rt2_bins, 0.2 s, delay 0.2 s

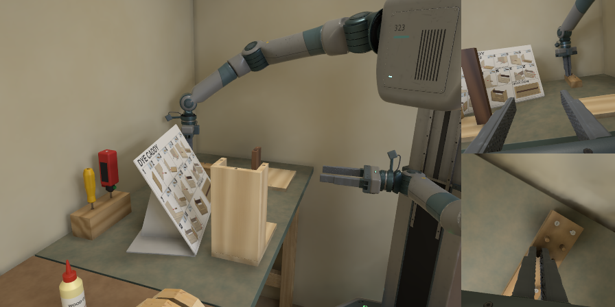R 495 -745 53, 0 0 -100, -48 -88 0, 8. L 235 -185 136, 67 -74 -1, -74 -67 0, 76. Base. Camera 1007 618 538, -44 -85 -30, -89 46 0

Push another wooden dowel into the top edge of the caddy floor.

0 128 128 139 128 128 128 255 128 128 128 128 128 128 104 128 128 128
